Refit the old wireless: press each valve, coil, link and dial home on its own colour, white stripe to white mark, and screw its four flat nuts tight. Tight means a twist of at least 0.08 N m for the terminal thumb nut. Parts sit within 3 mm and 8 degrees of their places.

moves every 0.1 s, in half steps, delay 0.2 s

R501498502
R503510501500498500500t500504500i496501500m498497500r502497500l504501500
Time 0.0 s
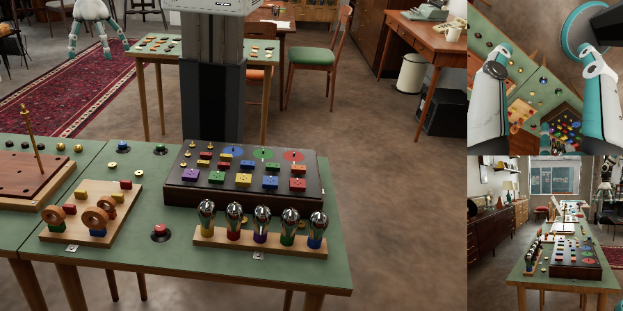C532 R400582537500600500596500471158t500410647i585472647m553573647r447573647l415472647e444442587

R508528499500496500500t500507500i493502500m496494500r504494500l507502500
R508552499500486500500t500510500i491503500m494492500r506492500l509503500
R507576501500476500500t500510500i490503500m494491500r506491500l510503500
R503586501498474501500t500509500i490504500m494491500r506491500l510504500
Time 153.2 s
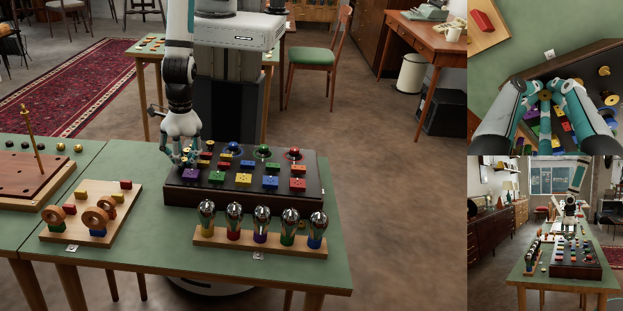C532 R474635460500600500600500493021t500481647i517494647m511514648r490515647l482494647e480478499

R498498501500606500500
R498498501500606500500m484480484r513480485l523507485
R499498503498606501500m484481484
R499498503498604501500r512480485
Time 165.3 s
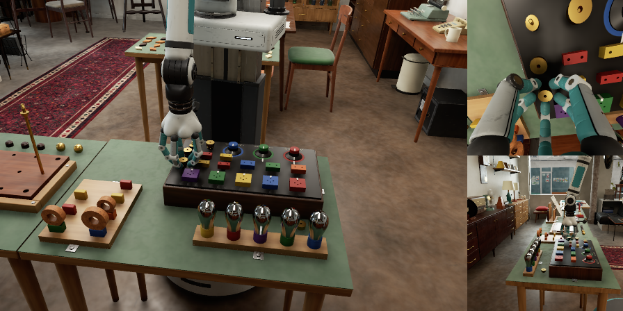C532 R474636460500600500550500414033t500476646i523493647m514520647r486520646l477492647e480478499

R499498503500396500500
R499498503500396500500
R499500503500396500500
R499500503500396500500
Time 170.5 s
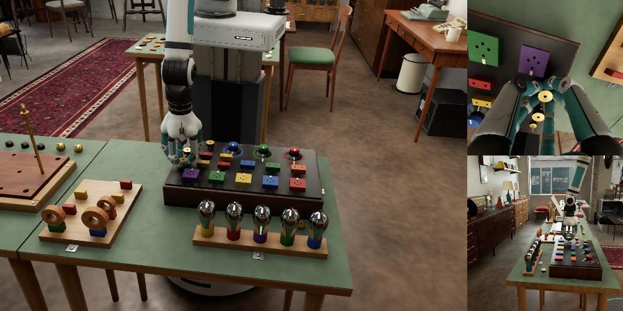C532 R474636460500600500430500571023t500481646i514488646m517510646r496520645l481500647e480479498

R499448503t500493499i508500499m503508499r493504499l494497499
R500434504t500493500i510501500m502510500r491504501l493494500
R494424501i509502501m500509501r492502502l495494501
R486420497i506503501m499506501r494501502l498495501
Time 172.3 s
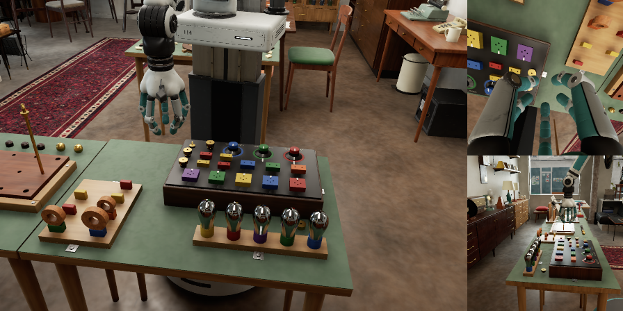C532 R464607458500600500430500571066t500458651i544486652m524533651r476533651l456486652e478462516

Rt500478494l472491485
Rt500492497l488496491
Ri506498495l491497492
hold
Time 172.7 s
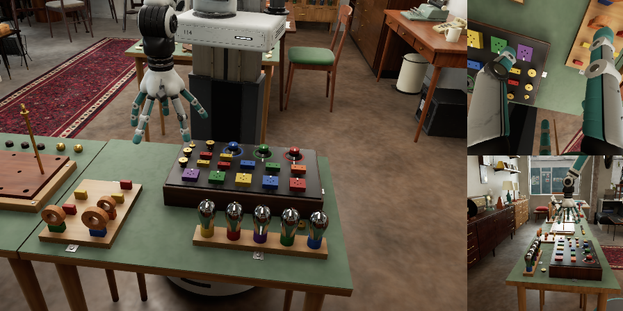C532 R464607458500600500430500571158t500412647i606466635m551571647r449571647l395466636e478462516

Rt500503500i503499497m500500499r500500499l497499497
Rt500516505i492502507m494491503r506491503l498499497
Rt500516505i494502505
Rt500516505m494491503r506491503l500500499
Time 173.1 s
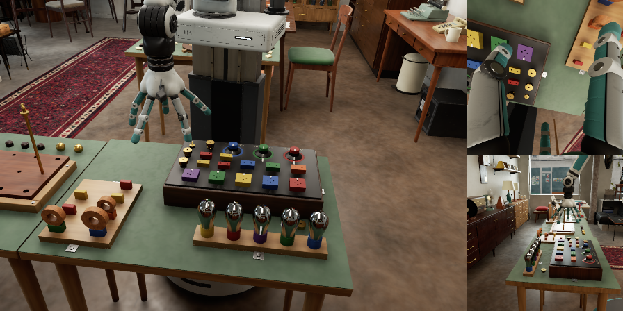C532 R464607458500600500430500571158t500412647i609465633m552572646r448572646l388464630e478462516

Rt500517503i496501503m493491502r506491502
Rt500517502i496501503m493491502r506491502
Rt500517502m493491502r507491502
Rt500517500i499500500m493491501r507491501
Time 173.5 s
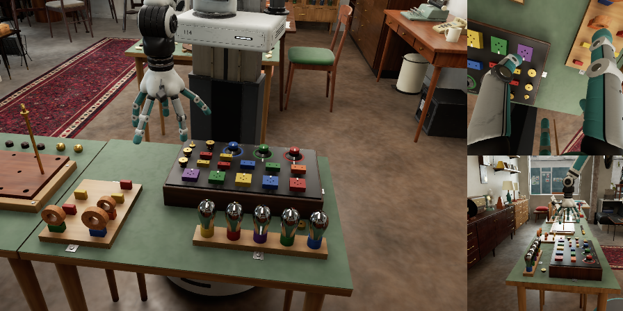C532 R464607458500600500430500571129t500433653i603467638m544561650r455561650l390464630e478462516

Rt500517500i502499499m494491501r507491501
Rt500517499i503499498m494491501r506491501
Rt500517497m494491500r506491500
Rt500518496i501500499m493491500r506491500
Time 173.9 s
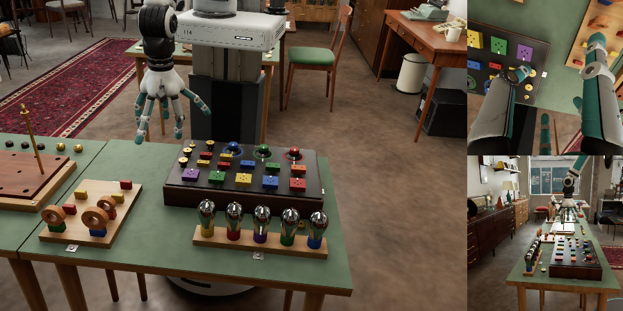C532 R464607458500600500430500571098t500454653i600467640m537550651r463551651l390464630e478462516

Rt500516495m493491499r507491499
Rt500512495i503499497m493491499r507492499
Rt500507497i496501502m494491499r507492499
Ri495502503m494492499r506492499
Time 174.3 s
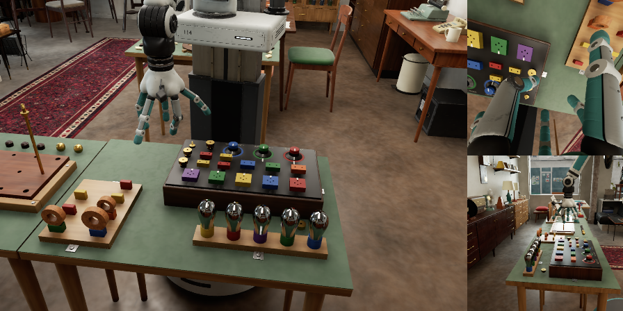C532 R464607458500600500430500571067t500475649i601467639m529540651r470540651l390464630e478462516

Ri492503505m495493499r505493499
Ri493502504m495493499r505493499
Ri495502503m495493499r504493499
Ri496501502m495493499r504494499
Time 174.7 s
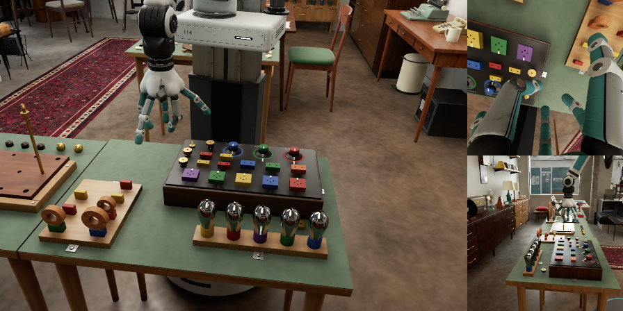C532 R464607458500600500430500571049t500480647i597469641m523531650r477532650l390464630e478462516

Ri497501501m495494498r504494499
Rm495494498r504494499
Ri497501501m495494498r504494499
Ri497501501m496494498r504494498
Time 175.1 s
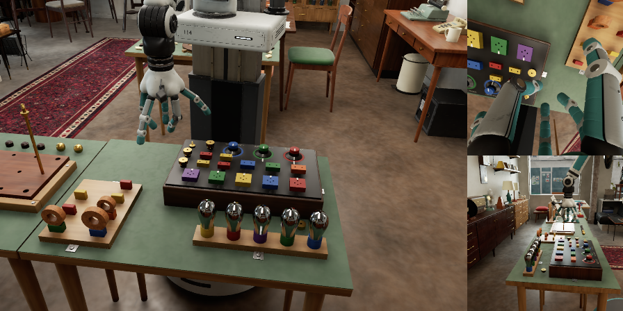C532 R464607458500600500430500571038t500480647i591470644m517524649r482525649l390464630e478462516

Ri496501501m497495499r505494498
hold
R496502502500498500500i494502501
R485512500500492500500i493502501
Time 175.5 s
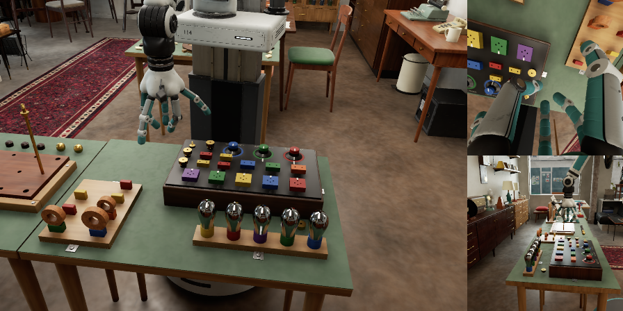C532 R464607458500600500430500571027t500480647i588472645m513517647r487518647l390464630e478462516

R474524496498484501500i493502501
R472526495498472501500i495502501
R473524494500460500500
R476522495500456500500
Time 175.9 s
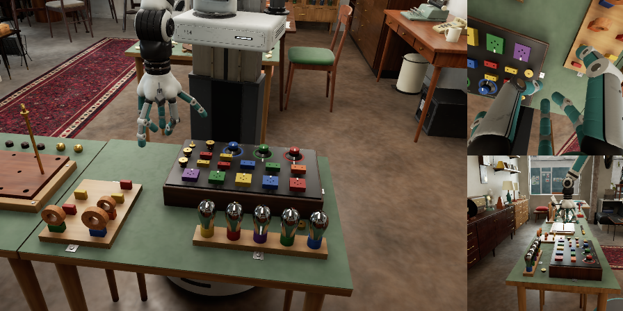C532 R461611457500600500424500565025t500480647i580474646m512516647r488517647l390464630e475465513

R477520497500456500500
R477518497500454500500i499500500
R480518498500452500500
R481518497500452500500
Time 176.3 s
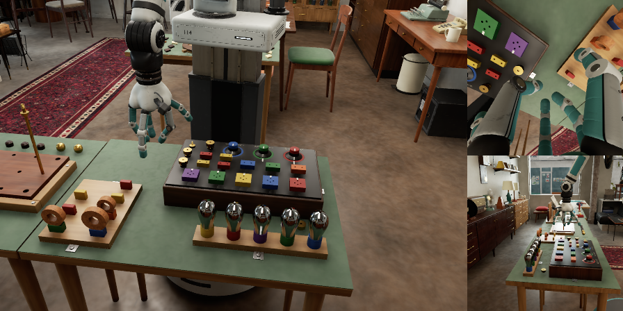C532 R456616455500600500407500537025t500480647i578475647m512516647r488517647l390464630e472469509

R481516497498452501500
R481516497497452499500
R481516497500452500500
R481516497500452500500
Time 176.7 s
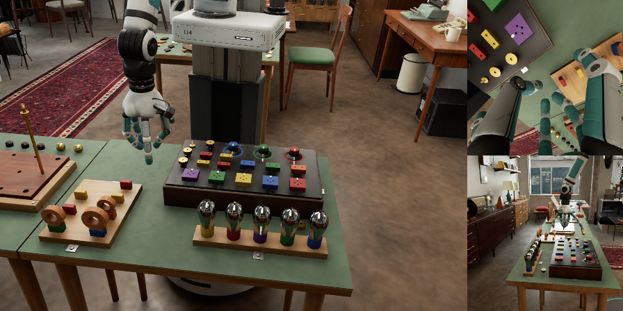C532 R452620455500600500400500501025t500480647i578475647m512516647r488517647l390464630e469472507

R482518499500452500500
R481516497500452500500
R481516497500452500500
R481518497498452501500
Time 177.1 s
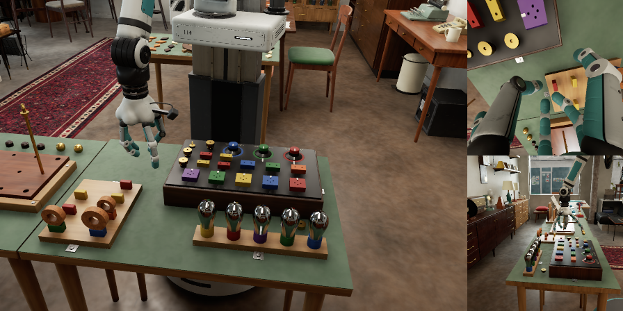C532 R448624453500600500406500465025t500480647i578475647m512516647r488517647l390464630e466476504

R483518496498452501500
R484518498500452500500
R482518499500452500500
R482518499500452500500
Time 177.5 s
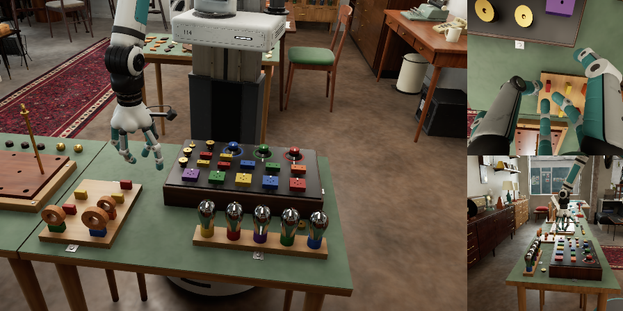C532 R444629452500600500425500434025t500480647i578475647m512516647r488517647l390464630e464480502

R483518496500452500500
R483522496500454500500
R481526497498456501500
R481528497498456501500
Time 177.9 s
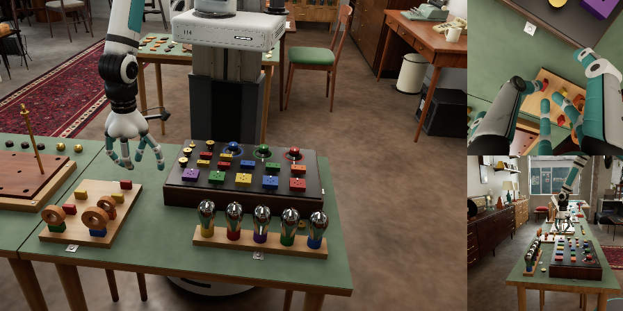C532 R440633451500600500453500411025t500480647i578475647m512516647r488517647l390464630e461484500

R483530496500458500500
R487542499500470500500
R488550499500482500500
R494542501
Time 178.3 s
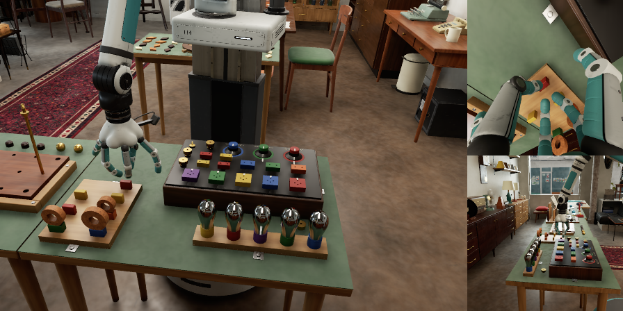C532 R437640450500600500483500401024t500480647i578475647m512516647r488516647l390464630e458491497

R498528501
R499514503498500501500
hold
hold
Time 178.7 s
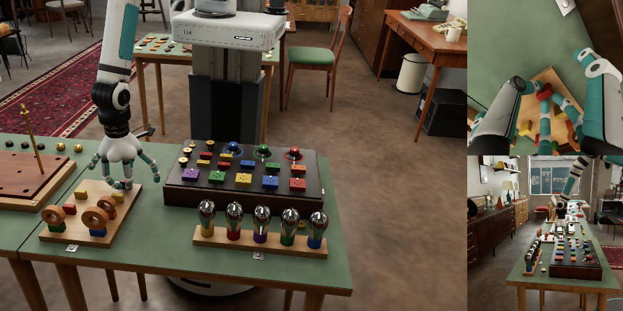C532 R435649450500600500488500401024t500480647i578475647m512516647r488516647l390464630e456496494

hold
R501498502500502500500t500502500i528491488m498498500r501498500l497499499
Rt500505500i535489482m497496500r503496500
Rt500505500i531490483m497496500
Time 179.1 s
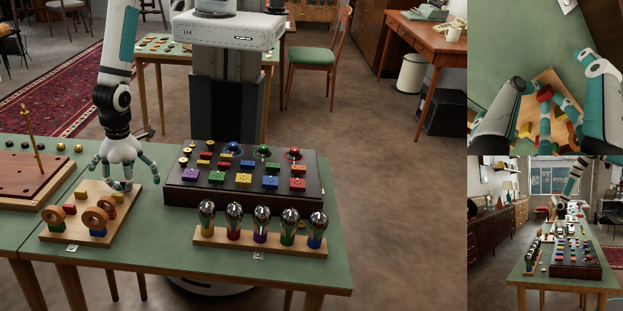C532 R435649450500600500488500401024t500480647i582473646m512516647r488516647l388464629e456496494

R501498502500498500500t500505500m496495500r503496500
R501498502t500505500m496495500r503496500
Rt500505500m496495500r503496500
Rt500502499m499498499r501499499
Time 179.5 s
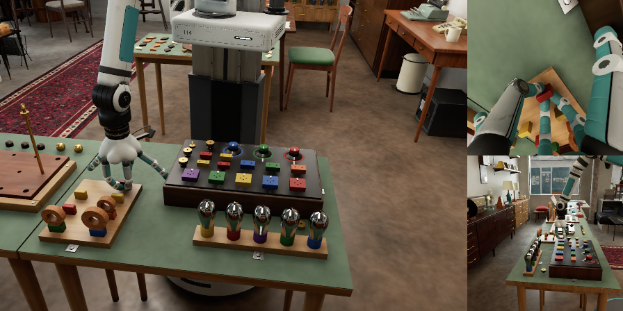C532 R435649450500600500489500401014t500485647i606465635m508512648r491512647l388464630e456496494

Rt500514491i504499497m492489491r507490492l501500501
Rt500525481i500501501m486480483r513481484l503501503
R502496504t500532473i496502503m482474476r517476478l506502506
R502480504t500531475i494502504l508503506
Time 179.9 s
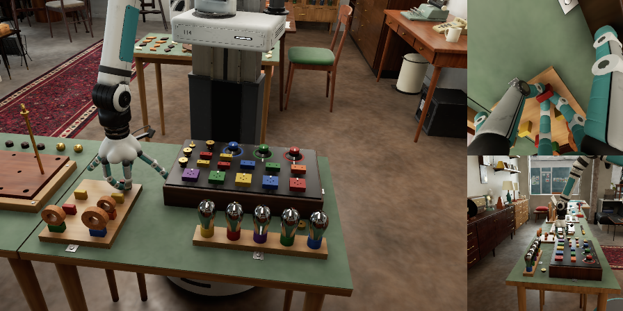C532 R435649450500600500489500401009t500487646i605465635m507510647r493511646l389464631e456496494

R501460502t500528478i494502504m485476480r514478482l507502506
R505438502t500522484i494502504m488480484r511481486l506502505
R512422503t500521485i493502504m489480485r510482487l506502504
R531420506i493502504
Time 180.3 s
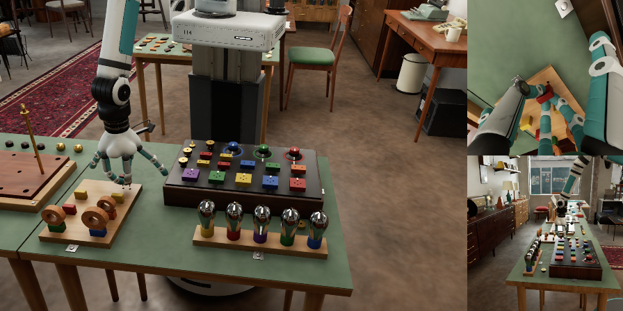C532 R436641450500600500489500401008t500488645i599468640m506511646r493511646l397466637e458490497

R554428509t500523483i493502504m489479484r511482486l503501502
R577442512t500523484i494502503m489480485r511482487l505501503
R594456516t500525482m488478483r512480485l505502503
R606470517t500523483m489479484r511481486l504501502
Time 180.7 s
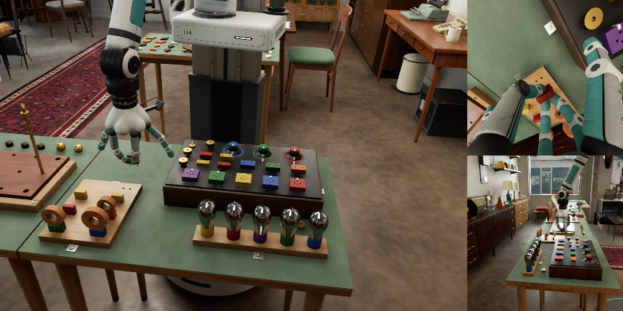C532 R447626452500600500489500401009t500488646i591470644m506510646r493511646l402468641e466477503

R613480518t500526481m487477482r512479484l502501501
R615490519t500529478m485475479r514477482l502501501
R615494519t500530476m485474478r514476480l502501501
R610498517
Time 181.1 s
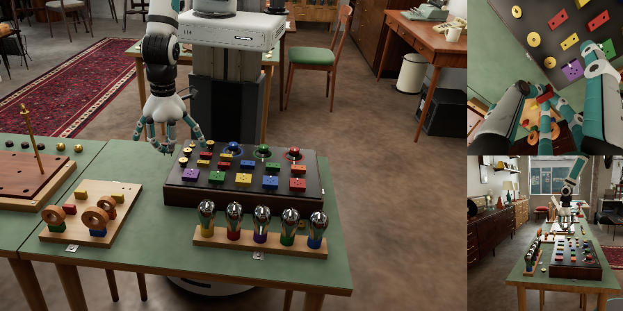C532 R471621455499600500489500401008t500488646i589471645m506510646r493510645l406470643e480470506

R600498515l502501501
R587502514
R571504513
R552510510t500528478m487475479r513478482l502500501
